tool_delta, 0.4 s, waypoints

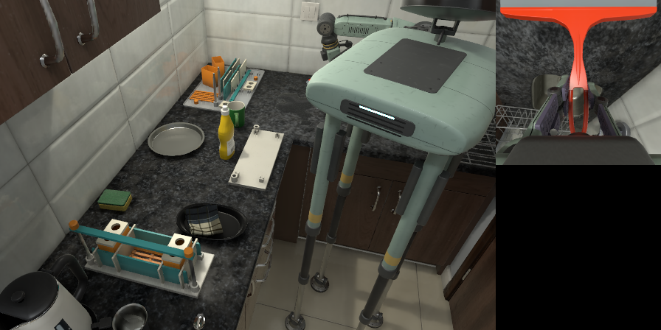R 399 735 1463, 35 93 7, -8 -4 100, 28. Base. Camera 907, 0 65 76, 100 0 0

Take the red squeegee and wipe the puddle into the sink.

R637540499512510526472 B500500500
